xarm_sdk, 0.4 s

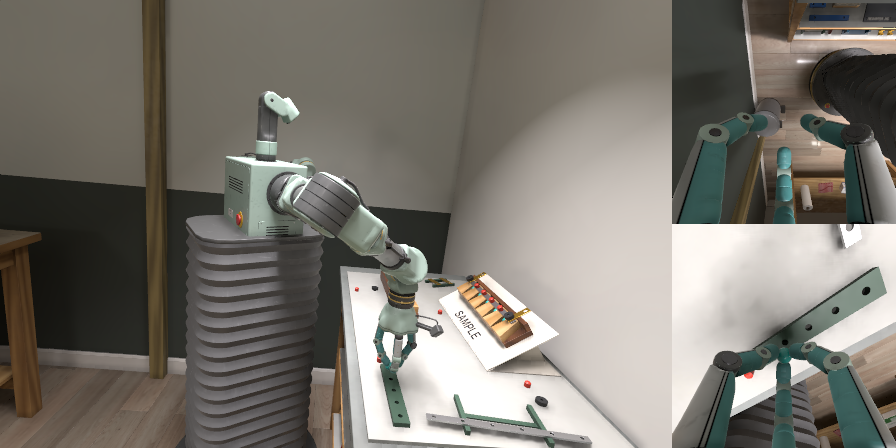R 163 -528 61, 0 -1 -100, -99 10 0, 14, tips 0 -15 146, 14 8 147, -13 7 147. L 354 384 198, 0 0 -100, 0 -100 0, 44, tips 0 30 147, 25 -15 146, -26 -15 147. Base. Camera -385 -1098 547, 52 83 -21, 86 -51 9
right.set_servo_cartesian([162.7, -527.9, 61.1, -179.8, -0.3, -95.7])
right.set_gripper_position(83)
right.move_thumb(0.0, -14.9, 146.1)
right.move_index(13.5, 7.6, 146.9)
right.move_middle(-12.7, 6.7, 146.5)
left.set_servo_cartesian([354.1, 384.1, 198.2, -180.0, 0.1, 0.0])
left.set_gripper_position(261)
left.move_thumb(0.0, 30.0, 146.7)
left.move_index(25.4, -15.1, 146.1)
left.move_middle(-25.9, -14.9, 146.5)
base.move(0.0, 0.0, 0.0)

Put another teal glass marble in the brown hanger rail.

right.set_servo_cartesian([199.7, -485.0, 83.2, -179.8, -0.3, -95.8])
right.set_gripper_position(0)
right.move_thumb(0.0, -10.7, 144.3)
right.move_index(4.2, 2.6, 142.3)
right.move_middle(-4.3, 2.8, 142.6)
left.set_servo_cartesian([353.7, 384.2, 198.0, -180.0, 0.0, 0.0])
left.set_gripper_position(263)
left.move_thumb(0.0, 29.8, 146.0)
left.move_index(25.7, -15.3, 146.1)
left.move_middle(-26.1, -14.8, 146.4)
base.move(0.0, -0.1, 0.0)
